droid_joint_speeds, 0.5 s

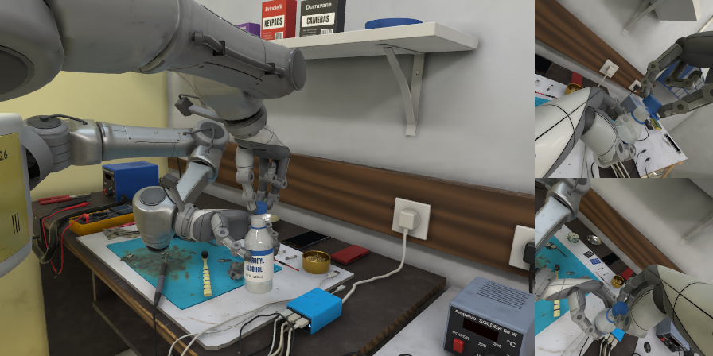R joints 109 50 -89 95 -70 48 -172, 573 39 982, 0 0 -100, 54 84 0, 21, tips 16 33 134, 26 69 135, 7 70 134, -11 47 60. L joints 79 52 -106 137 -16 -89 -164, 577 38 898, 61 -75 -26, -77 -64 0, 42, tips 14 -21 134, 25 -78 135, 6 -80 135, -11 -80 131. Torso joints 537. Camera 590 -578 1163, 0 98 -22, 100 1 3

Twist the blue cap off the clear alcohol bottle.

[0.01, -0.03, 0.01, -0.04, 0.01, 0.02, 0.00, 0.95, 0.002, 0.000, -0.002, 0.000, 0.000, 0.000, 0.000, 0.000, 0.000, 0.000, 0.000, 0.000, 0.05, 0.06, -0.06, 0.04, 0.02, -0.02, 0.05, 0.74, 0.000, 0.000, 0.000, 0.000, 0.000, 0.000, 0.000, 0.000, 0.000, 0.000, 0.000, 0.000, -0.009]
